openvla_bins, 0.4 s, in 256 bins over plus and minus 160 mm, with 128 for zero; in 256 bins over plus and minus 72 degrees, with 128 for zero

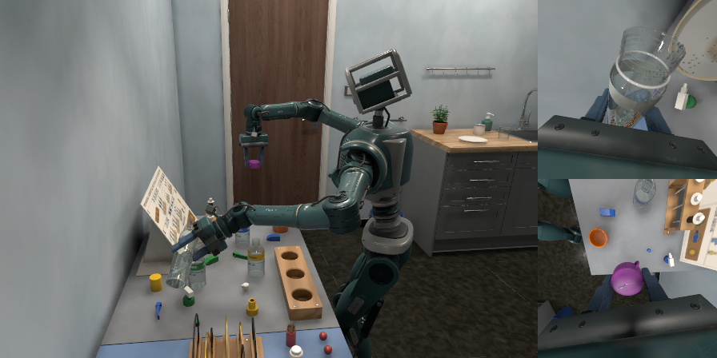R -63 -65 1598, -1 95 32, -96 9 -28, 49. L -249 216 1106, -84 54 -8, 40 70 59, 54. Base. Camera 753, 1 -94 -33

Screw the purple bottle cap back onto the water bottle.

128 128 128 128 128 128 92 128 141 126 151 129 127 103 128 128 128
